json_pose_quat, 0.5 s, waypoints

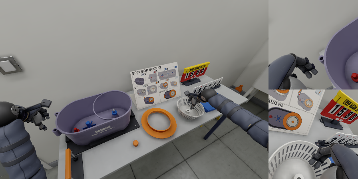R 618 -472 77, 0 0 -100, 93 -36 0, 43, tips 15 18 125, 23 76 125, 6 76 126, -10 40 66, -21 39 59. L 469 378 222, 0 -1 -100, -92 -39 0, 47, tips 15 -16 124, 24 -78 125, 6 -78 125, -10 -40 66, -21 -38 59. Base. Camera 134 -9 674, 76 -8 -65, -11 -99 0
{"right": {"position": [0.618, -0.472, 0.077], "rotation": [0.002, -0.824, -0.567, 0.000], "gripper": 0.043, "thumb": [0.015, 0.018, 0.125], "index": [0.023, 0.076, 0.125], "middle": [0.006, 0.076, 0.126], "ring": [-0.010, 0.040, 0.066], "little": [-0.021, 0.039, 0.059]}, "left": {"position": [0.469, 0.378, 0.222], "rotation": [0.003, 0.834, -0.551, 0.001], "gripper": 0.047, "thumb": [0.015, -0.016, 0.124], "index": [0.024, -0.078, 0.125], "middle": [0.006, -0.078, 0.125], "ring": [-0.010, -0.040, 0.066], "little": [-0.021, -0.038, 0.059]}, "base": [0.000, 0.000, 0.000]}

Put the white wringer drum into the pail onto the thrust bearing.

{"right": {"position": [0.618, -0.472, 0.015], "rotation": [-0.001, -0.825, -0.565, 0.000], "index": [0.023, 0.076, 0.126], "ring": [-0.010, 0.040, 0.067], "little": [-0.020, 0.039, 0.059]}, "left": {"index": [0.024, -0.079, 0.125], "little": [-0.021, -0.039, 0.059]}}
